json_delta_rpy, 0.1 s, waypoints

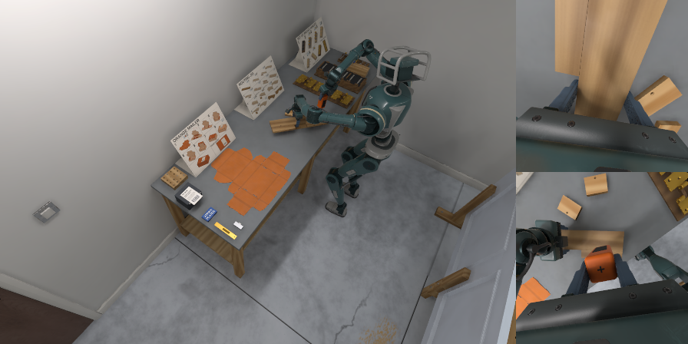R 405 74 271, 21 -10 -97, -44 -90 0, 42. L 530 180 52, 1 0 -100, 76 -65 1, 76. Base. Camera -141 1584 1614, 33 -46 -82, -80 -59 1

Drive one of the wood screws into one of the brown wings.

{"right": {"position": {"x": 0.5, "y": -0.7, "z": -9.4}, "rotation": {"roll": 0.0, "pitch": 0.4, "yaw": -0.1}, "grip": 0.29}, "left": {"position": {"x": -1.0, "y": 0.5, "z": -2.9}, "rotation": {"roll": -0.2, "pitch": -0.3, "yaw": -0.5}, "grip": 0.60}, "base": {"forward": 0.0, "left": 0.1, "turn_left": 0.0}}
